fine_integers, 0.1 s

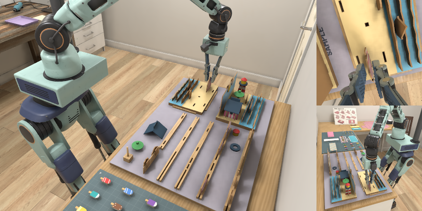R 475 409 93, 0 0 -100, -100 0 0, 16. Base. Camera 718 -564 662, -37 71 -60, 88 47 1
47534,40859,9294,22217,-22159,3,1597,0,0,0

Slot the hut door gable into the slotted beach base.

47843,40401,12222,22203,-22150,26,1600,-5,-4,0
